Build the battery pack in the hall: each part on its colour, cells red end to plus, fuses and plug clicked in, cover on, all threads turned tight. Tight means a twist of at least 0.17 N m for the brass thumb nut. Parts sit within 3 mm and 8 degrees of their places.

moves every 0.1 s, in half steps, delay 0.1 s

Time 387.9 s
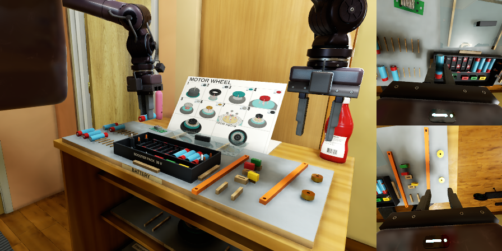C515 R561534358500600500581500441040e546443287 L470544428509599493580489442017e391453435

L569498424493500493500e558510493
L567504425495500491500e563514489
L560524432496500493500e560524489
L548546443496500493500e553536490
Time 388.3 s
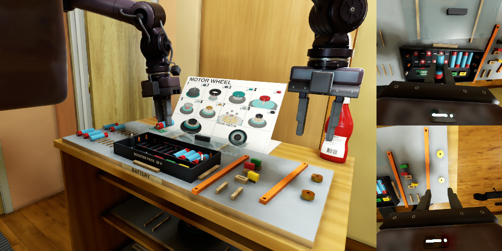C515 R561534358500600500581500441040e546443287 L486546411514598489579482442017e404455433

L528556466e539538492
L510554488e521532497
L499534499
hold
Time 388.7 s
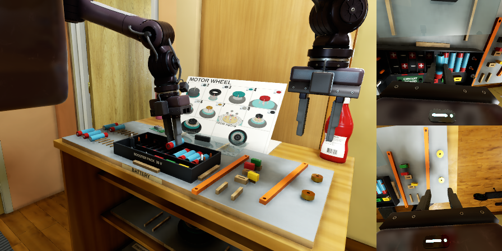C515 R561534358500600500581500441040e546443287 L492557405517598488579479443017e412462431

hold
L496498498
hold
hold
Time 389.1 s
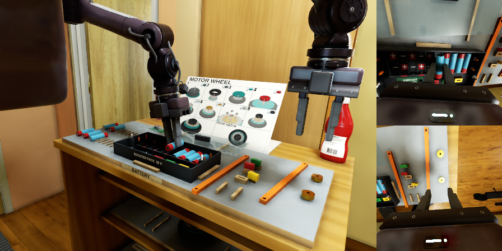C515 R561534358500600500581500441040e546443287 L492558405517598488579479442017e412463432

L497512500
L499522501500500500510
L497516500500500500506
hold
